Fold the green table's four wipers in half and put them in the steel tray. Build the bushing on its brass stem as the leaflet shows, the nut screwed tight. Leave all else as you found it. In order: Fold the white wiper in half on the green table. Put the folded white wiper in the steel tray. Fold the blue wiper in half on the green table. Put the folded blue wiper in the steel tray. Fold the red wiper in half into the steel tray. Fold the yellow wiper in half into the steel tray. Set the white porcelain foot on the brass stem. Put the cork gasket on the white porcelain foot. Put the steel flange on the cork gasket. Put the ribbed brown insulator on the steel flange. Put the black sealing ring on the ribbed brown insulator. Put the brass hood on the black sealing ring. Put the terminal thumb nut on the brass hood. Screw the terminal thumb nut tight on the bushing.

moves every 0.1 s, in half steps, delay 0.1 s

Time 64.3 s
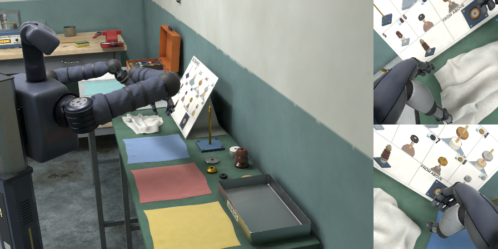C522 R471680753499600508597499524033t513523624i522570626m504570625r488570622l473572610e481623671 L440686796503600494403501477096t515512623i521394624m504394625r487394621l472396603e336650788

R537496493498500501500t502501500i499499500 L499482506499500498500
R528498495 L499486506
R519498496t501501500 L498490504
hold
hold
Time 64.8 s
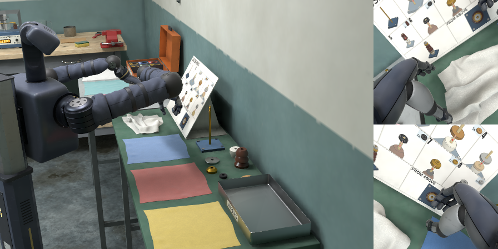C522 R479680751498600507597500523031t515523624i521569626m504570625r488570622l473572610e484623667 L440682798503600493403502477096t515512623i521394624m504394625r487394621l472396603e336648789

R500500500 L500500500
hold
R498500501t500496500i500504500m500504500r500504500l500505500
R490500503499502498500t500488500i500513500m500513500r500512500l500510500
R480500502t500484500i500516500m500516500r500514500l500514500
R469502505499504498500i500513500r500512500
R460504506500506500500r500507500
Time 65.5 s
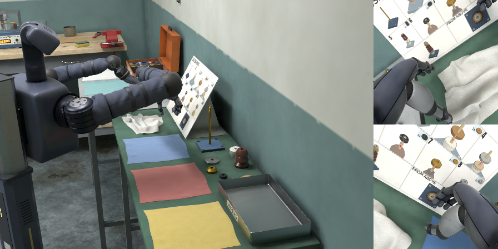C522 R477680752499600507597500523051t515514624i521580626m504581626r488580622l473582610e483623668 L440682798503600493403502477096t515512623i521394624m504394625r487394621l472396603e336648789

R454508508498508501500l500503499
R454510508497508500500
R459512507499508498500
R465516506499508498500l500501500e482502530
R469518505499508498500e484504526
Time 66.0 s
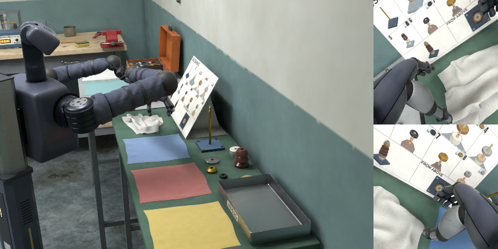C522 R466682754500600506599499516064t515507624i521587626m504586625r488587622l473589609e479624676 L440682798503600493403502477096t515512623i521394624m504394625r487394621l472396603e336648789

R473520504500506500500e486506522
R480522502500506500500
R484522502500506500500
R490526503498506501500
R493530500498506501500
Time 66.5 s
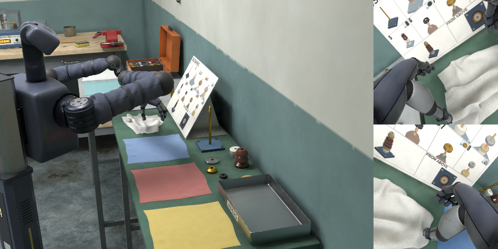C522 R459688755501600505600499509064t515507624i521587626m504586625r488587622l472589609e475626682 L440682798503600493403502477096t515512623i521394624m504394625r487394621l472396603e336648789

R496526501500504500500
R498520501
R500510500500502500500
hold
hold
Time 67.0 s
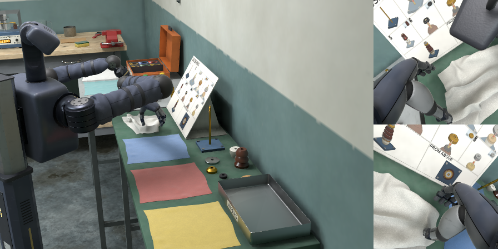C522 R458694755501600505600499506064t515507624i521587626m504586625r488587622l472589609e474629684 L440682798503600493403502477096t515512623i521394624m504394625r487394621l472396603e336648789

hold
R500502500
R500504500
R500506500501500502500
R500508500
R502510499500500503500
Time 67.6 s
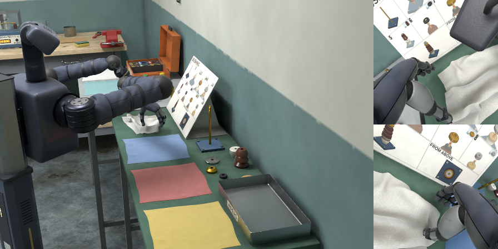C522 R458695755500600505600500506064t515507624i521587626m504586625r488587622l472589609e474630684 L440682798503600493403502477096t515512623i521394624m504394625r487394621l472396603e336648789

R502512499501500504500
R500512500501498504500
R500512500
R502510499500500503500
R502510499
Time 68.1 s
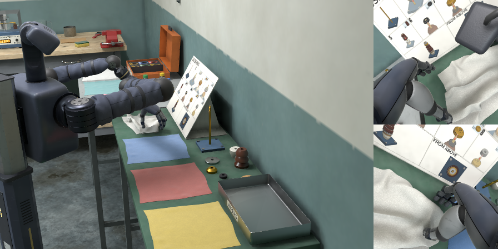C522 R458698755497600505600502507064t515507624i521587626m504586625r488587622l472589609e475632683 L440682798503600493403502477096t515512623i521394624m504394625r487394621l472396603e336648789

R502510499501500504500
R500510500
R500506500
hold
hold
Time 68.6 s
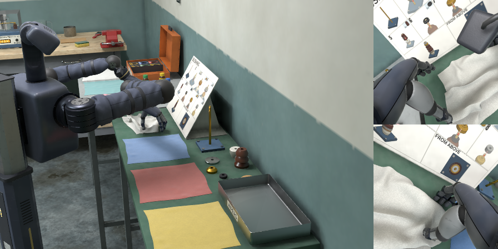C522 R458700755495600505600505507064t515507624i521587626m504586625r488587622l472589609e476634683 L440682798503600493403502477096t515512623i521394624m504394625r487394621l472396603e336648789

R500500500
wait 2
Rt500506500i500496500m500495500r500495500l500494500
R500502500
Rm500495500r500495500
Rt500504500i500496500m500495500r500495500l500495500
Rt500504500i500496500m500495500r500495500l500495500
Rt500504500i500496500m500495500r500495500l500495500
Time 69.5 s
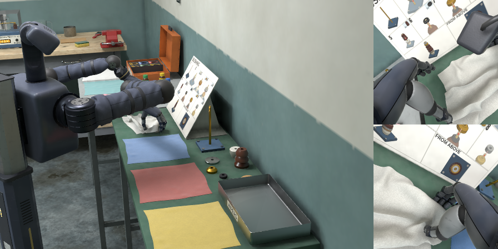C522 R459700755495600505600505507054t515513624i521582626m504582625r488581622l472582609e475634683 L440682798503600493403502477096t515512623i521394624m504394625r487394621l472396603e336648789

Rt500504500i500495500m500495500r500495500l500495500
Rt500504500i500495500m500495500r500495500l500495500
Rt500504500i500494500m500495500r500495500l500495500
Rt500504500i500494500m500495500r500495500l500495500
Rt500504500i500494500m500495500r500495500l500495500
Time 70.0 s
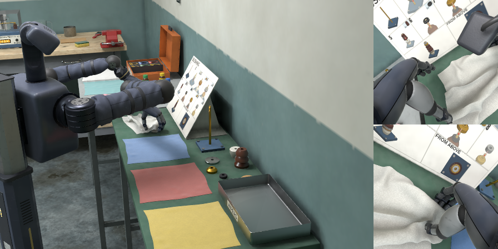C522 R458700755495600505600505507042t515518624i521575626m504574625r488573622l472574609e475634683 L440682798503600493403502477096t515512623i521394624m504394625r487394621l472396603e336648789

Rt500504500i500494500m500495500r500495500l500495500
Rt500504500i500494500m500495500r500494500l500495500
Rt500505500i500494500m500495500r500494500l500495500
Rt500505500i500493500m500495500r500494500l500495500
Rt500505500i500493500m500495500r500494500l500495500
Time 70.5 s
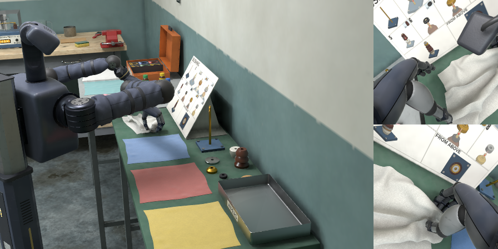C522 R458700755495600505600505507028t515523624i521566626m504567625r488565622l472566609e475634683 L440682798503600493403502477096t515512623i521394624m504394625r487394621l472396603e336648789

Rt500505500i500493500m500495500r500494500l500495500
Rt500506500i500493500m500494500r500494500l500495500
Rt500506500i500493500m500494500r500494500l500495500
Rt499506500i500492500m500494500r500494500l501495500
Rt499507500i500492499m500494500r500494499l501495500
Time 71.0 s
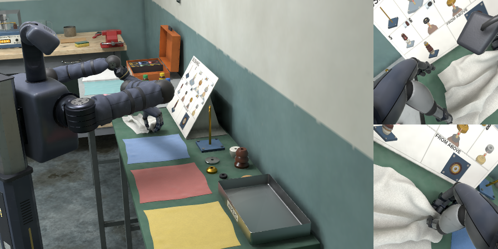C522 R458700755495600505600505507013t516530625i521556626m504559626r488556622l472558609e476634683 L440682798503600493403502477096t515512623i521394624m504394625r487394621l472396603e336648789

Rt499507499i500493498m500494499r500494499l500495500
Rt500508499m500494499r500494500l500495500
Rt500503499m500494500l500495500
Rm500494500
Rt500511497i499495498m500498498
